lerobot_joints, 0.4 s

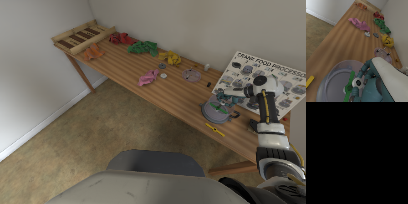R joints 23 39 83 70 -88 -44, 475 -385 105, -12 9 -99, 69 73 -1, 11, tips 17 28 107, 18 64 108, 6 44 64, -10 43 57, -22 41 52. Torso joints 456. Base. Head 4 56. Camera 63 0 687, 56 4 -83, 7 -100 0
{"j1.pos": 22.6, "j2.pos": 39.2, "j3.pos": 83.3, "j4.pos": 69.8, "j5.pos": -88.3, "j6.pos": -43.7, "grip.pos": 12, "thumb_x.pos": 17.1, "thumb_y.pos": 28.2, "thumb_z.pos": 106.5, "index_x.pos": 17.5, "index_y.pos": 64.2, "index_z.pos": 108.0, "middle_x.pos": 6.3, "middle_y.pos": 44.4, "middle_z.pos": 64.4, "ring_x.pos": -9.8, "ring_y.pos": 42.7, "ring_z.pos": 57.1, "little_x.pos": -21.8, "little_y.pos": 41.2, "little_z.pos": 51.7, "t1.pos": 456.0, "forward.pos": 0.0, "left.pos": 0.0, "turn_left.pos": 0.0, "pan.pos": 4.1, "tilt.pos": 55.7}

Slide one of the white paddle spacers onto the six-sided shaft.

{"j1.pos": 22.6, "j2.pos": 38.1, "j3.pos": 81.4, "j4.pos": 68.7, "j5.pos": -87.5, "j6.pos": -45.5, "grip.pos": 0, "thumb_x.pos": 16.9, "thumb_y.pos": 30.3, "thumb_z.pos": 104.9, "index_x.pos": 18.9, "index_y.pos": 59.5, "index_z.pos": 106.3, "middle_x.pos": 6.3, "middle_y.pos": 44.4, "middle_z.pos": 65.2, "ring_x.pos": -9.9, "ring_y.pos": 42.9, "ring_z.pos": 57.0, "little_x.pos": -21.5, "little_y.pos": 41.2, "little_z.pos": 51.6, "t1.pos": 456.0, "forward.pos": 0.0, "left.pos": 0.0, "turn_left.pos": 0.0, "pan.pos": 4.1, "tilt.pos": 55.7}
